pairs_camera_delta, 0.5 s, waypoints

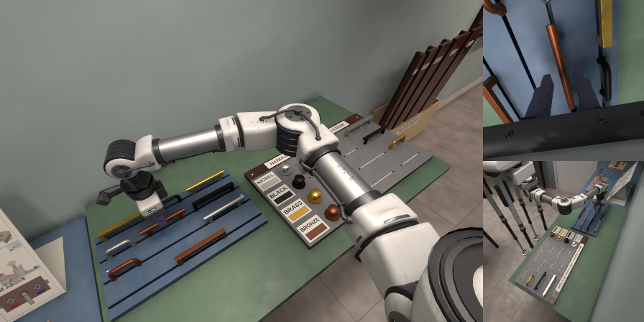R -223 153 636, 8 70 71, -54 -57 62, 30. Base. Camera 613, -8 -70 -71

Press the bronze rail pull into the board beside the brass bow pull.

position x=+1 y=+14 z=+16 rotation rx=+0.1 ry=-0.1 rz=+0.1 | base forward=+0 left=+0 turn_left=+0.0
